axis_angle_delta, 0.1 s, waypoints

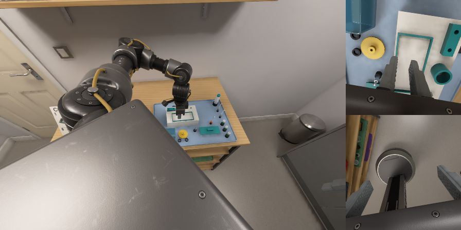R 408 -206 392, 0 0 -100, 0 -100 0, 110. L 407 386 115, 0 0 -100, 61 79 1, 21. Base. Head 52 54. Camera 96 58 733, 37 46 -81, 78 -62 0

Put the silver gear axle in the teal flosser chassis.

right position: 0.0 -0.1 0.0
left position: 4.0 -9.2 -0.5; rotation: -0.03 0.05 1.00 4.4
base: 0.0 0.0 0.0
head: -1.0 0.0
